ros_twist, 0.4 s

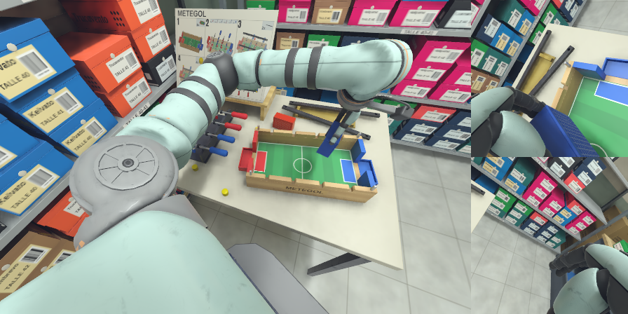R 503 -215 327, 0 0 -100, 100 0 0, 81, tips 13 -10 103, 18 89 104, 3 90 105. L 503 146 192, -26 3 -96, -94 -25 25, 81, tips 12 10 103, 17 -84 106, 3 -83 105. Base. Head 48 49. Camera 105 58 551, 35 49 -80, 74 -67 -9

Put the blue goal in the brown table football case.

right_twist: {linear: {x: 0.000, y: -0.002, z: 0.000}, angular: {x: 0.00, y: 0.00, z: 0.00}}
right_gripper: {position: 0.081}
right_thumb: {thumb_x: 0.000, thumb_y: 0.000, thumb_z: 0.000}
right_index: {index_x: 0.000, index_y: 0.000, index_z: 0.000}
right_middle: {middle_x: 0.000, middle_y: 0.000, middle_z: 0.000}
left_twist: {linear: {x: 0.160, y: -0.183, z: 0.018}, angular: {x: 0.01, y: 0.05, z: 0.55}}
left_gripper: {position: 0.066}
left_thumb: {thumb_x: 0.000, thumb_y: 0.000, thumb_z: 0.000}
left_index: {index_x: 0.000, index_y: 0.000, index_z: 0.000}
left_middle: {middle_x: 0.000, middle_y: 0.000, middle_z: 0.000}
cmd_vel: {linear: {x: 0.000, y: 0.000}, angular: {z: 0.000}}
head: {pan: 0.00, tilt: 0.00}
